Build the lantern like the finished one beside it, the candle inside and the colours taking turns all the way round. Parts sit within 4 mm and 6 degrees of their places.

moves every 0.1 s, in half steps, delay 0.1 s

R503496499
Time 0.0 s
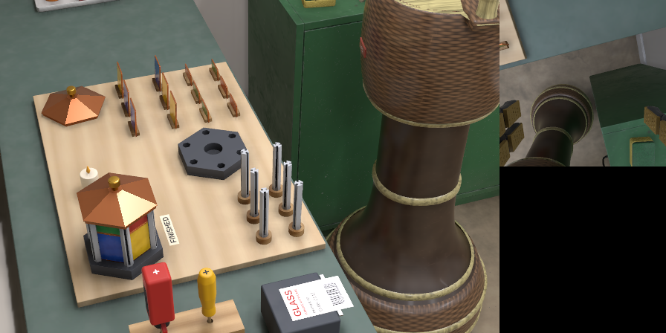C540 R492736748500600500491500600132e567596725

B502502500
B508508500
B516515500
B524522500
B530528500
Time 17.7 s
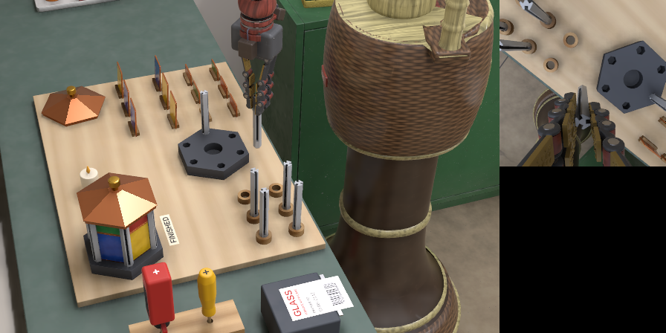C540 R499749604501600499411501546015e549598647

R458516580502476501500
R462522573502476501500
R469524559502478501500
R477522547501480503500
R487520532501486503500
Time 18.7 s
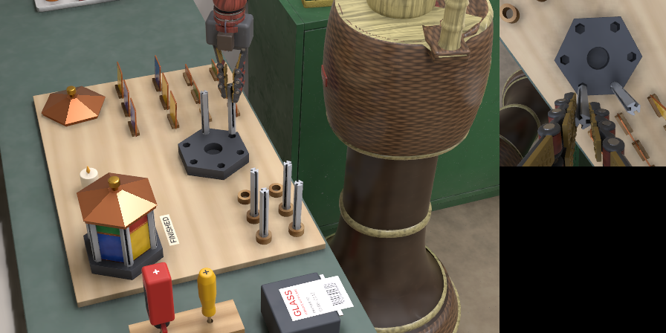C540 R488758623500600500403500522015e539602653

R501502503
R500506500
R500510500
R502512501499500502500
R503522502
R502528504
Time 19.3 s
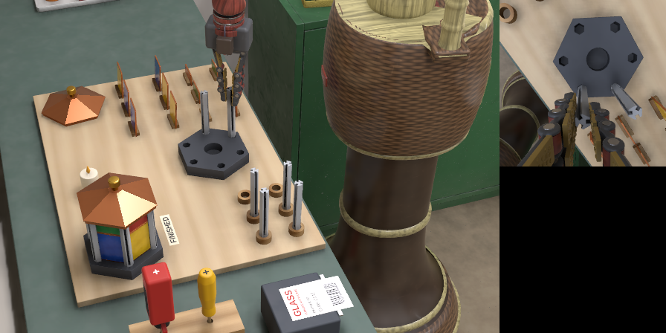C540 R488761623500600500403500522015e537604651

R502520504
hold
R502498501
hold
R502498501500500500511
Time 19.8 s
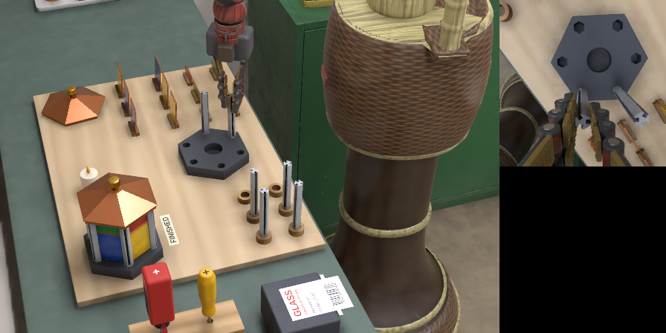C540 R488765623500600500403500522015e535606650

hold
hold
hold
hold
hold
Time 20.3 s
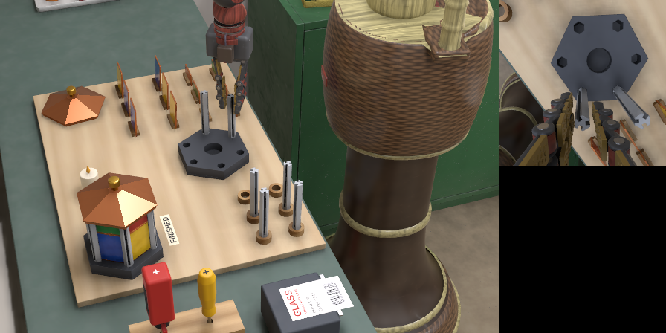C540 R488765623500600500403500522026e535606650

R502494504
R502484504
R502468501500500500528
R502448501
R501436503
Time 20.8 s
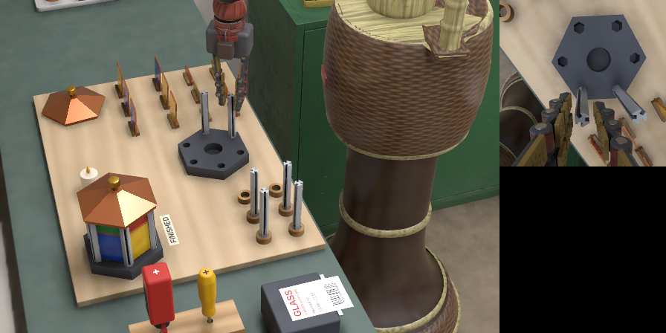C540 R488762623500600500403500522026e537604651

R489434498
R476440489
R459458479500498500500
R445480472
R430504465500498500500
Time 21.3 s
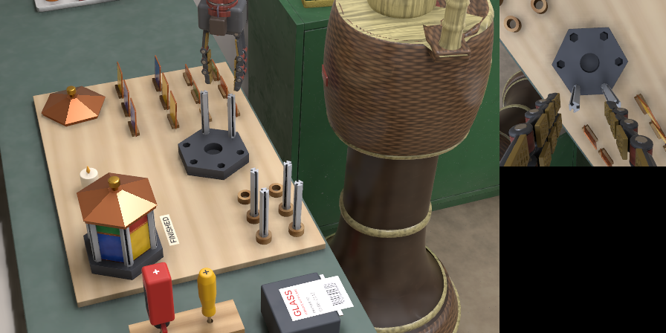C540 R483747620500600500402500522054e542598654

R421520461500498500500
R417530459500498500500
R415528458499496502500
R415526458
R417526459499498502500
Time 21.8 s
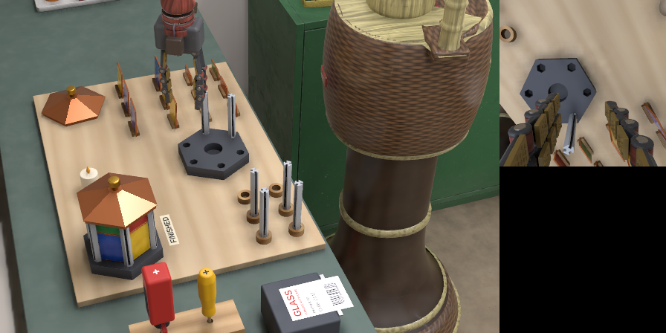C540 R459754607501600501402501519054e523613644

R417528459499498502500
R415530458
R414528457498496503500
R415528458
R415526458
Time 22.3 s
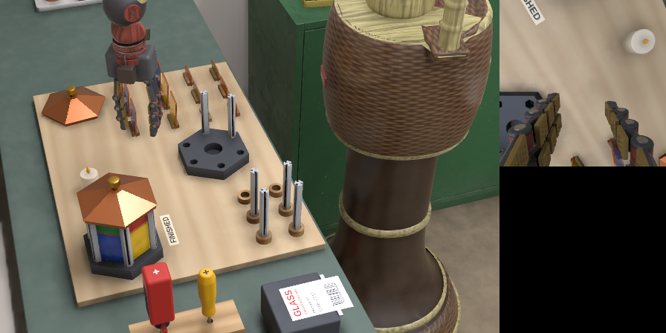C540 R438762597501600501402501517054e510627637

R417526459499498502500
R428524464499496502500
R441520469
R457512477
R471506486
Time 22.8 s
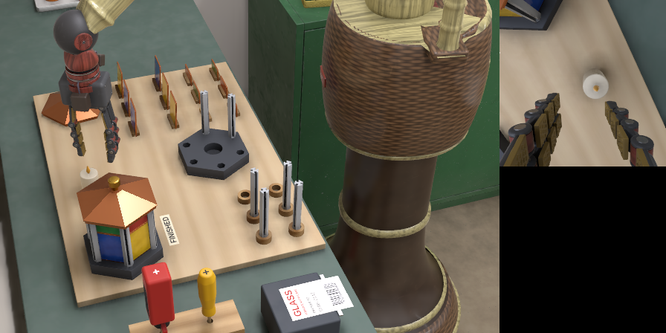C540 R417769586502600501401501515054e497648630

R487500494
hold
hold
hold
R503516499
